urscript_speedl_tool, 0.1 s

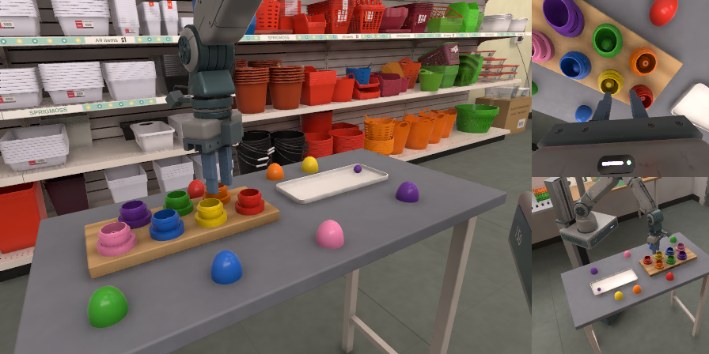R -91 215 540, 0 100 0, 46 0 89, 32. Base. Camera 304, -1 36 93, 100 4 0

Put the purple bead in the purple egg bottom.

speedl(in_tool([-0.091, 0.203, -0.018, 0.00, 0.00, 0.00]), a=5)
rq_move(181)
set_base([0.000, 0.000, 0.00])
